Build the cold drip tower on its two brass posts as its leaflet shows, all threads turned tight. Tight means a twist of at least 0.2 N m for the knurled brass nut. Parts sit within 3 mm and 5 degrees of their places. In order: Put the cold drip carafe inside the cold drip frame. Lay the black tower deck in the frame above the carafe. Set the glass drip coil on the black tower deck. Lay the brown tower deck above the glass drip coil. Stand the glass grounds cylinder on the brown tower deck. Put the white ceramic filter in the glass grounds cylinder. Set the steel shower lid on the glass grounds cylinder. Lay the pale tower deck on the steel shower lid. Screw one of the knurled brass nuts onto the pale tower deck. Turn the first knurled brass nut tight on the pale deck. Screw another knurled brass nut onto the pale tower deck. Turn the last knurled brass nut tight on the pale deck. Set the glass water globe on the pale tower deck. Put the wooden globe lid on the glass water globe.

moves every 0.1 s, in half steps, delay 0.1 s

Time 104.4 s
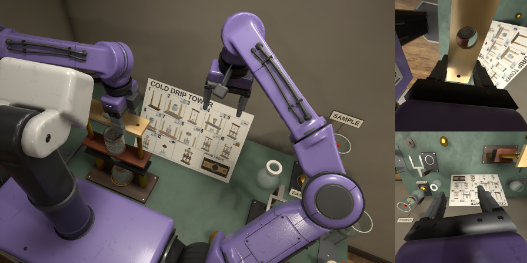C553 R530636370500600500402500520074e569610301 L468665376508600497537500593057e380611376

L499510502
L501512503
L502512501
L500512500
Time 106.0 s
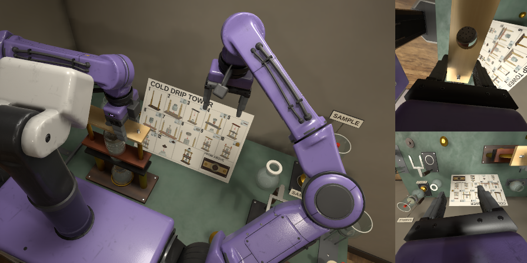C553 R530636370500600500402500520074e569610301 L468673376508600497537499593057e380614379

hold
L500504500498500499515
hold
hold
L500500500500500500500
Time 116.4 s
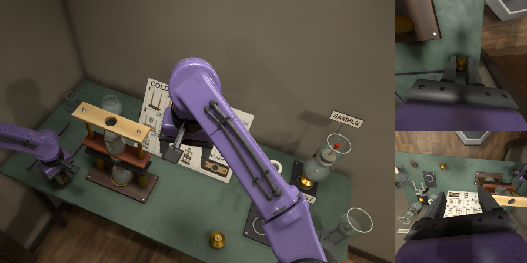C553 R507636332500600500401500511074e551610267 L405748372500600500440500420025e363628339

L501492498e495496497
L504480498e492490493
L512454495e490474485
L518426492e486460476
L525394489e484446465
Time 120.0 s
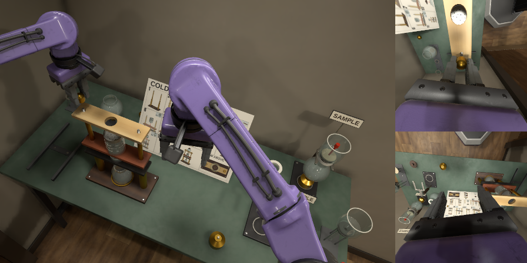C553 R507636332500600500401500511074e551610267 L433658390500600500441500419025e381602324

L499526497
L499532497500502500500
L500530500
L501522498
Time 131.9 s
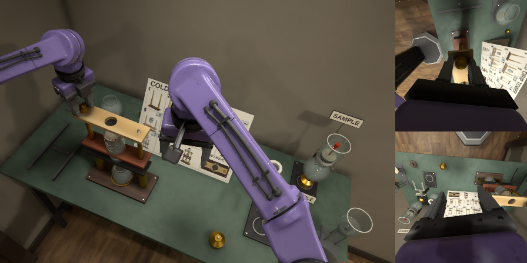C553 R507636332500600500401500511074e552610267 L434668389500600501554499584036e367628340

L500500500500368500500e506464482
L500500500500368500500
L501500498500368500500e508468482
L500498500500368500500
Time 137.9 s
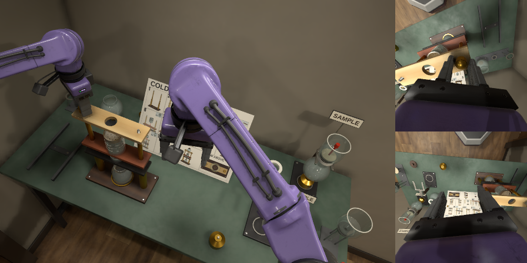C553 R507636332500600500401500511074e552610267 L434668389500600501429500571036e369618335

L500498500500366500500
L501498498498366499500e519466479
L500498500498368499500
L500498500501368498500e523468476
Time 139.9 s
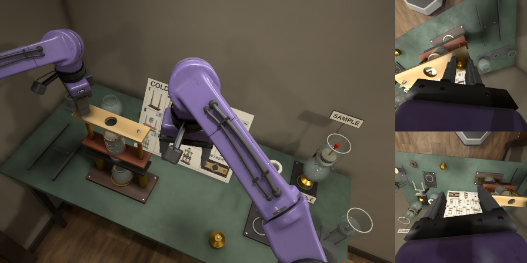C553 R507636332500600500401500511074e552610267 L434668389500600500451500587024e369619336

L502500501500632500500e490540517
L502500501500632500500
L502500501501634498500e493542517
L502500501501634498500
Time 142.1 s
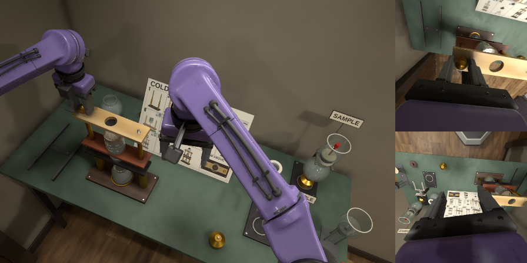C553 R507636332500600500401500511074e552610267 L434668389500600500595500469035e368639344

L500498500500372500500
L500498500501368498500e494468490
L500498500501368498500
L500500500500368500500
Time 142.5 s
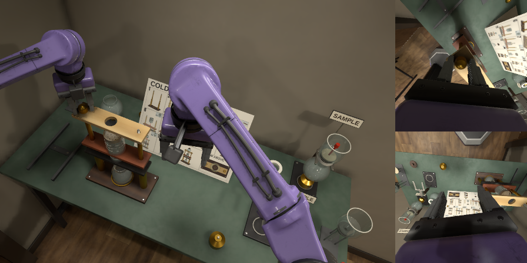C553 R507636332500600500401500511074e551610267 L434668389500600501589500546035e367633342

L500500500498368499500e502462485
L500500500498368499500
L500498500498368499500e504468486
L500498500500368500500
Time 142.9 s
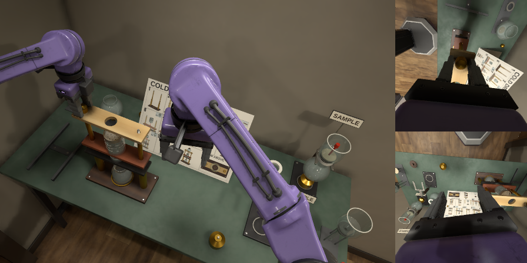C553 R507636332500600500401500511074e552610267 L434668389500600500525500597035e367627340

L500498500500366500500
L498500499500366500500e509460480
L500498500500368500500
L501500498498368499500e511466481
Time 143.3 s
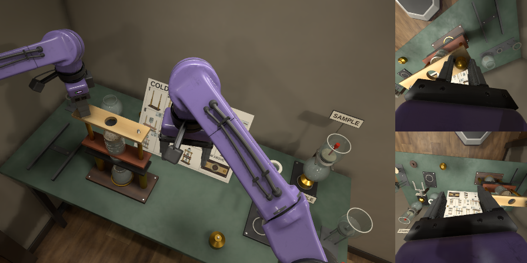C553 R507636332500600500401500511074e552610267 L434668389500600500445500583035e369619336

L500498500501368498500
L500500500501368498500e515466479
L500498500500368500500
L501500498498368499500e523468476
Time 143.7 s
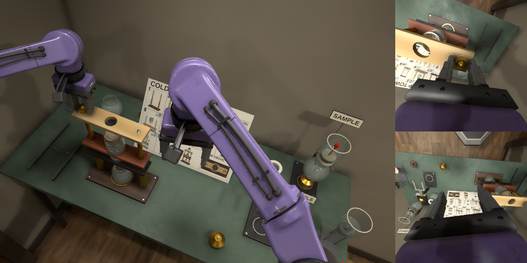C553 R507636332500600500401500511074e552610267 L434668389500600501401500516035e371613332

L500498500498368499500
L500500500500370500500e526468476
L499498502500386500500
L500500500500412500478
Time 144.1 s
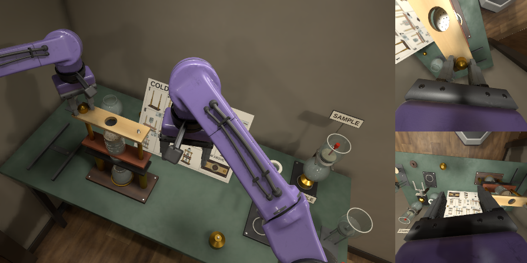C553 R507636332500600500401500511074e551610267 L434668389500600500422500438035e376606328

L500500500501472498500
L500500500501532498500e487508506
L500500500500586500500
L500500500500616500500e469532526
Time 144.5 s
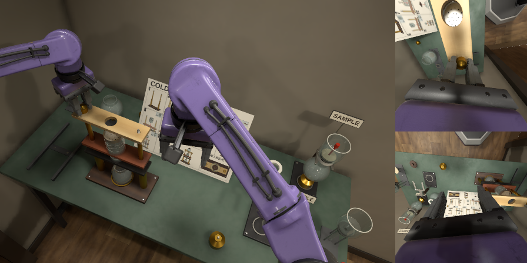C553 R507636332500600500401500511074e552610267 L434668389500600500429500429025e378604326

L500500500500630500500
L500500500500632500500e470540527
L501500498500632500500
L501500498500632500500
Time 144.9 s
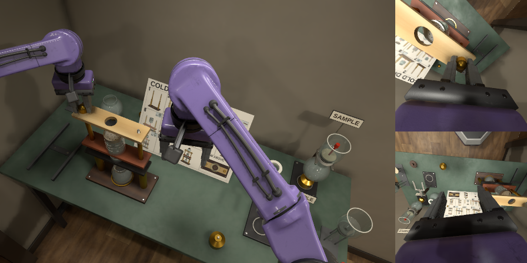C553 R507636332500600500401500511074e552610267 L434668389500600500400500501025e373610331

L501500498500632500500e481538524
L501500498500632500500
L501500498500634500500e484542523
L501500498500634500500
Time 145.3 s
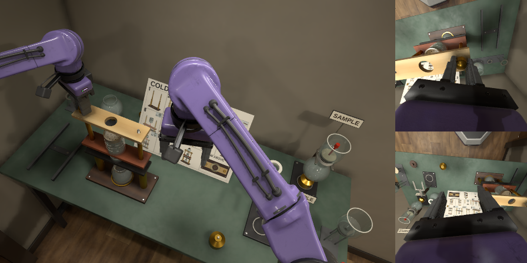C553 R507636333500600500401500511074e552610267 L434668389500600500434500575025e369617335

L500500500500632500500e491540520
L500500500500632500500
L500500500500632500500e494538518
L501500498500634500500
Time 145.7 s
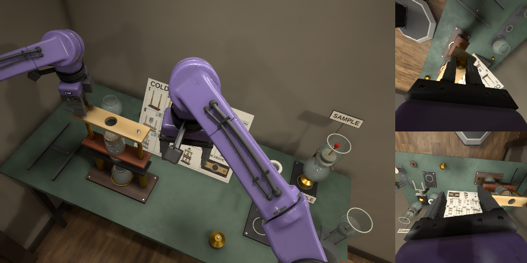C553 R507636332500600500401500511074e552610267 L434668389500600500511500599025e367624338

L501500498500632500500e497542517
L501500498500632500500
L501500498500632500500
L501500498500634500500e502538513
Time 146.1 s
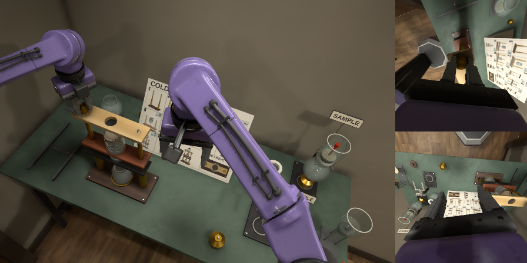C553 R507636333500600500401500511074e552610267 L434668389500600500581500559025e367631341

L501500498500634500500
L500500500500630500500e505542512
L500500500501614498500
L500500500501592498500
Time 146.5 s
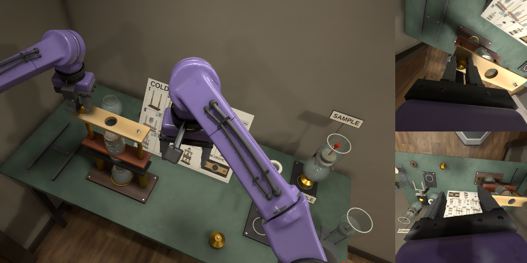C553 R507636333500600500401500511074e552610267 L434668389500600500598500480025e367637343

L500500500501556498500
hold
L500500500500506500500
hold
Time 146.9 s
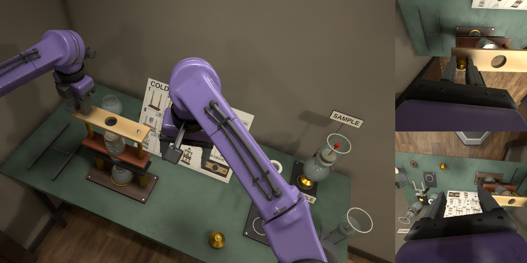C553 R507636332500600500401500511074e551610267 L434668389500600500586500449025e368641344

hold
L501500498500472500511e500498500
L501500498500440500500
L501500498500406500500
L500500500500384500500e494466490
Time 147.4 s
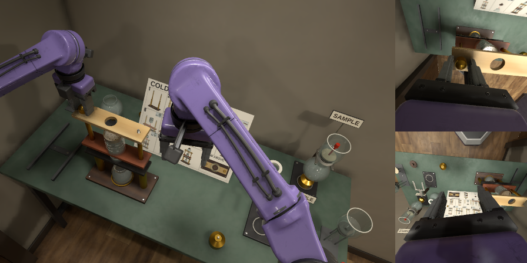C553 R507636332500600500401500511074e552610267 L434668389500600500593500463036e368640344

L500498500500372500500
L500498500498368499500
L500498500500368500500e498462487
L500500500500368500500
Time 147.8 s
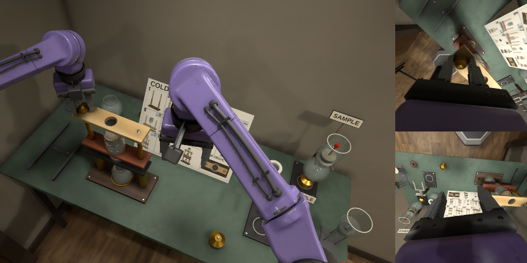C553 R507636332500600500401500511074e551610267 L434668389500600500593500537036e367633342

L500500500500368500500
L500500500501368498500e502464485
L500498500500368500500
L500498500498368499500e505468484
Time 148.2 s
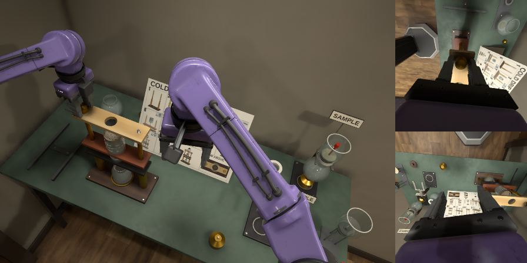C553 R507636332500600500401500511074e552610267 L434668389500600501535499594036e367626339

L500498500498366499500
L498500499500366500500e506466482
L498500499500368500500
L500500500500368500500
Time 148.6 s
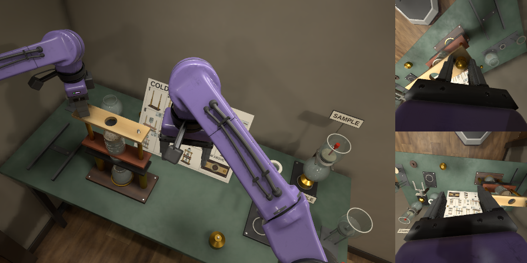C553 R507636332500600500401500511074e552610267 L434668389500600500454500589036e368620336

L500498500500368500500e515464479
L500498500500368500500
L500498500501368498500
L500500500501368498500e521464475
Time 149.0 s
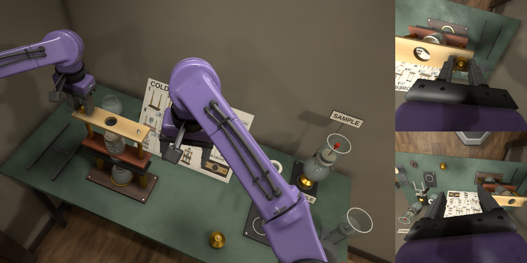C553 R507636332500600500401500511074e552610267 L434668389500600500403500526036e371613333

L501500498501368498500
L501500498498370499500e526470476
L500498500498386499500
L500498500500412500478
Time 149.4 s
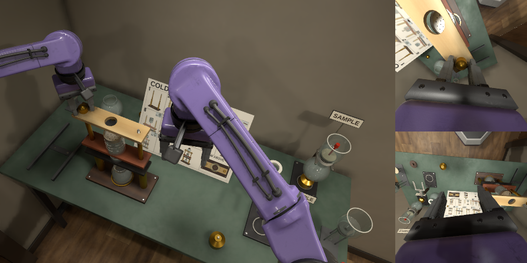C553 R507636332500600500401500511074e552610267 L434669389500600501416500446036e376606328

L500498500500472500500
L500500500500532500500e488510509
L499500502500586500500
L499502502500614500500
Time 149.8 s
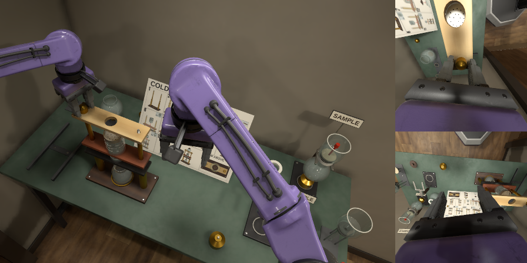C553 R507636332500600500401500511074e552610267 L434668389500600500434500425036e378604326

L499500502500628500500e469536526
L499500502500634500500
L501500503500634500500
L502500501501634498500e477538524
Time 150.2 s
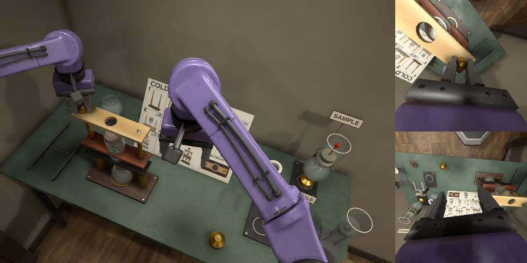C553 R507636332500600500401500511074e552610267 L434668389500600500400500491024e373610331

L502500501501632498500
L502500501501634498500e480542523
L502500501500634500500
L502500501500634500500e487544522
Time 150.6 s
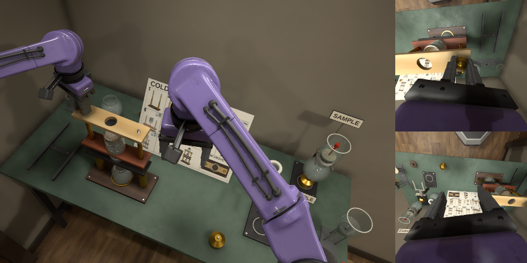C553 R507636332500600500401500511074e552610267 L433668389500600500426500568024e369617335

L502500501500632500500
L503500499501632498500
L503500499501632498500e494538518
L503500499500634500500
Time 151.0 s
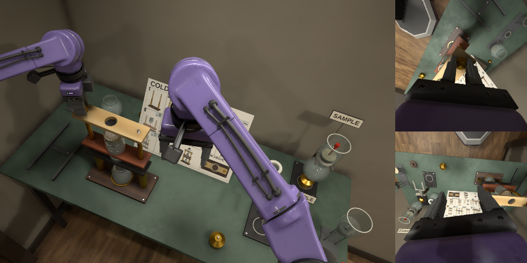C553 R507636332500600500401500511074e552610267 L433668389500600500501500600024e367624338

L503500499500634500500e499542518
L501500498500490500500
hold
hold
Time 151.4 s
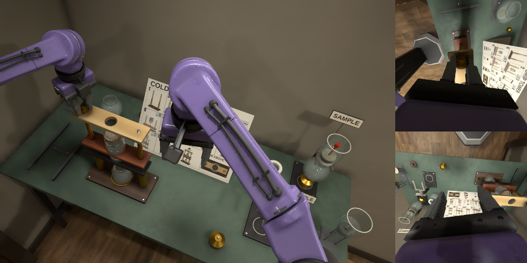C553 R507636332500600500401500511074e552610267 L434668389500600500560500580026e367629341

hold
hold
L498498499500508500500
L498498499500516500500
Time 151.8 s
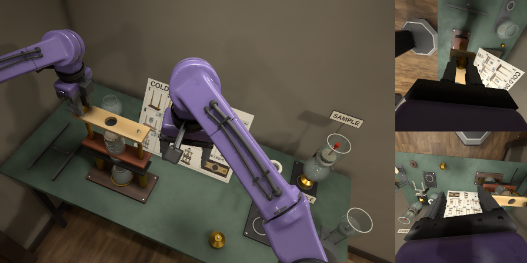C553 R507636332500600500401500511074e552610267 L434668389500600500537500593024e367626340

L498498499500522500500
L500500500500524500500
L500500500500520500500
L501500498500514500500
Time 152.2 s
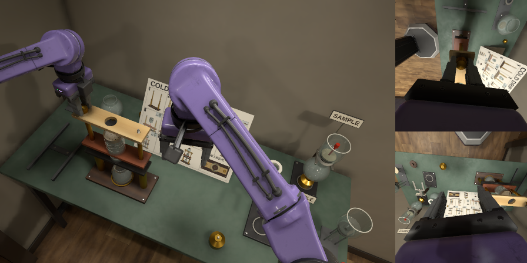C553 R507636332500600500401500511074e552610267 L433668389500600500547500588025e367627340

L501500498500510500500
L501500498500510500500
L500500500500510500500
L500500500500510500500
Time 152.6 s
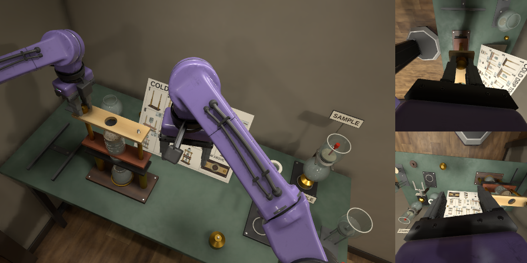C553 R507636332500600500401500511074e552610267 L434668389500600500552500585025e367627340

L500500500500514500500
L500500500500518500500e498512503
L498500499500522500500
L498500499500524500500
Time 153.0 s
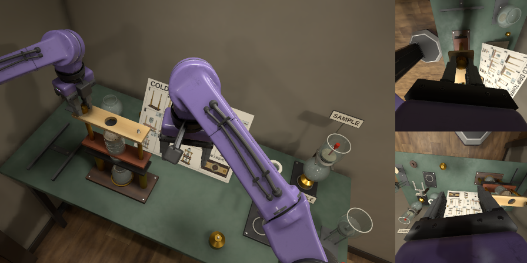C553 R507636332500600500401500511074e552610267 L434668389500600500559500581025e367628340

L500500500500524500500
L500500500500524500500
L500498500500522500500
L500498500500522500500
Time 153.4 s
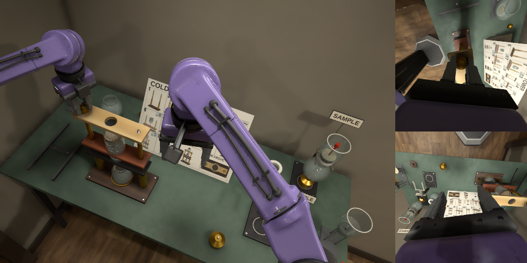C553 R507636332500600500401500511074e552610267 L434668389500600500570500571025e367630341

L500500500500522500500
L500500500500522500500
hold
hold
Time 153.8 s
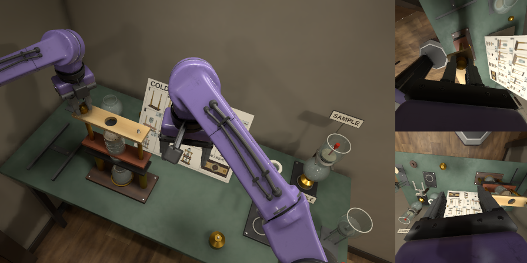C553 R507636332500600500401500511074e552610267 L434668389500600500579500562025e367630341

L500500500500504500500
hold
hold
L501500498500504500515
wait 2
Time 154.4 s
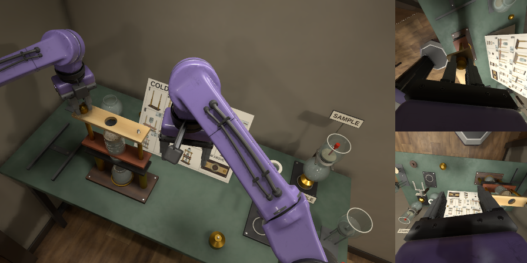C553 R507636332500600500401500511074e552610267 L434668389500600500580500561036e367631341

hold
L498496499
L498490499
L500478500501500498500
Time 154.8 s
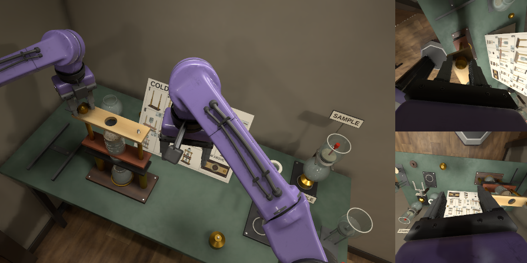C553 R507636332500600500401500511074e552610267 L434668389500600500580500559039e367631341

L500464500
L500456500e509484496
L500456500e512484495
L500468500e511488497
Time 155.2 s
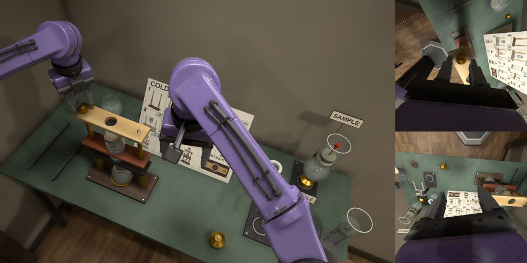C553 R507636332500600500401500511074e552610267 L433662389501600500580499560039e367628340

L500480500
hold
hold
hold
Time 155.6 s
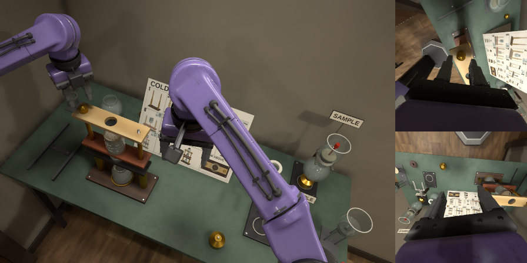C553 R507636332500600500401500511074e551610267 L433658389501600500580499559039e369626340

L500500500 B500500501
B500500511
B500500528
R497500501 L496500500 B500500545
B500500550
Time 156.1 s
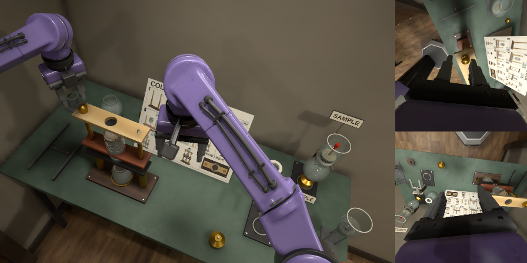C553 R503636336500600500400500506074e551610271 L427658388500600500577500563039e366626338

L493500500 B500500543
B500500525
L505498499 B504500508
R508500498 L510498499 B515500499
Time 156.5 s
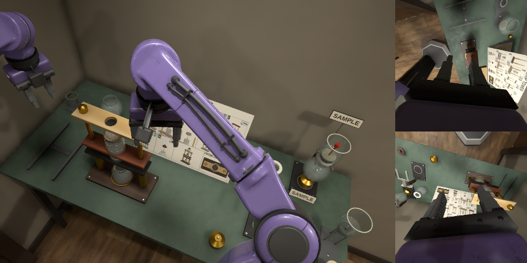C553 R491636342500600500400500496074e546610285 L410659387501600500570499571039e354626328

B530500498
B544500498
B555500498
B561500498
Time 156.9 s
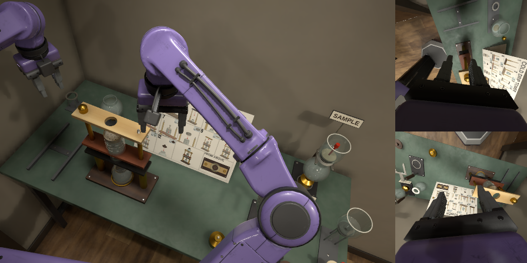C553 R494636355500600501400500496074e548610295 L413658400501600501570499571039e356626339

B561500498
B557500498
B549500499
B538500500
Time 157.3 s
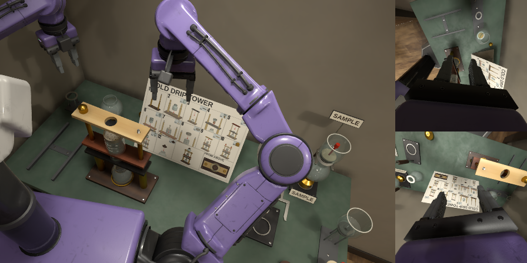C553 R498636380500600500400500496074e551610319 L417659425501600500571499571039e360626364

B523500500
B509500498
L499494490502500501500 B500500489
B499500476
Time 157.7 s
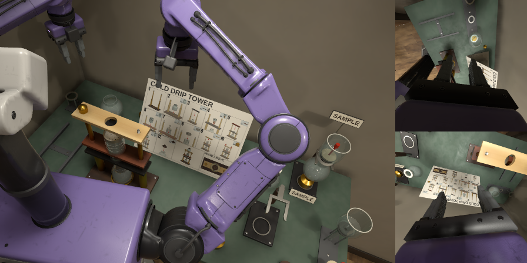C553 R499636388500600500400500497074e553610330 L419659434501600500571500570039e362626375

R503498495 L502498497 B499500460
L507502504 B500500446
B500500435
R504500498 L505500499 B500500429
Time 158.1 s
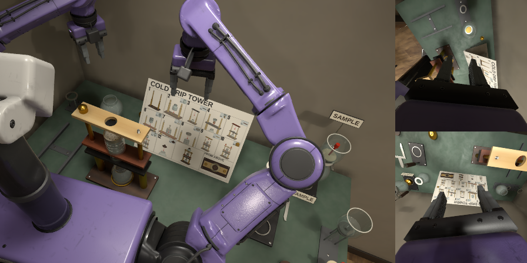C553 R512636380500600500400500509074e557610318 L437659435501600500579499561039e371626383

B500500426
L500498496 B500500426
B500500429
B500500437
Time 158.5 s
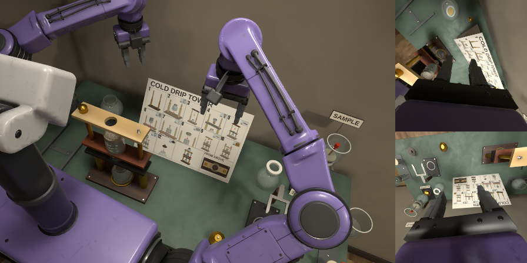C553 R530636363500600500405500530074e561610293 L470658433500600500590500543039e394626396

B500500448
B500500461
L495498501 B500500476
R496500502
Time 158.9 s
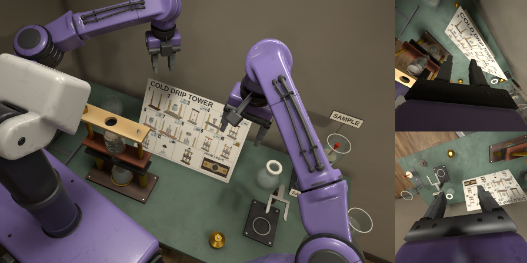C553 R540636350500600500410500543074e561610275 L490658428500600500596500530039e412626403

R497500505 L494500503
L496502502
hold
hold
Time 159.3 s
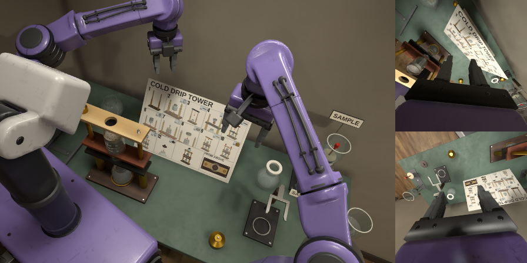C553 R540636350500600500410500544074e560610273 L490659428500600500596500529039e413626403

hold
hold
hold
L495504504498498499506
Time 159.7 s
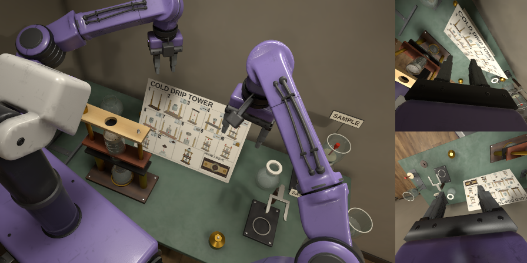C553 R540636350500600500410500544074e560610274 L490658428500600500596500529039e413626403

L488512509497492501500
L472526521494484499500
L456542535489474496500
L438560550483464493500
